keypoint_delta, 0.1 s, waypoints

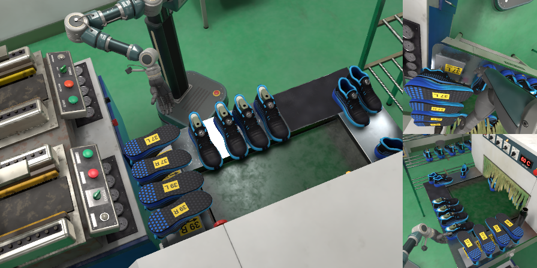R -348 1492 1030, 10 27 -96, 15 95 28, 96, tips 15 -29 113, 21 123 113, 4 123 114, -12 124 110, -29 119 90. Base. Camera 1711, -10 85 51, 99 11 0

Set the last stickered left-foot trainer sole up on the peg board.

done
